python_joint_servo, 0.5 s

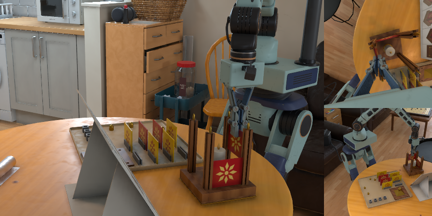R joints -34 40 -3 92 2 49 -38, 487 286 164, 0 0 -100, 93 -37 0, 2. Torso joints 382. Base. Camera 1332 952 535, -63 -72 -29, -76 65 2
arm.servo_j([-0.593, 0.693, -0.046, 1.606, 0.038, 0.847, -0.655])
arm.gripper.move(0.002)
torso.move(0.382)
base.move(0.000, 0.000, 0.000)

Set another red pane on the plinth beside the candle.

arm.servo_j([-0.586, 0.796, -0.035, 1.621, 0.037, 0.725, -0.654])
arm.gripper.move(0.000)
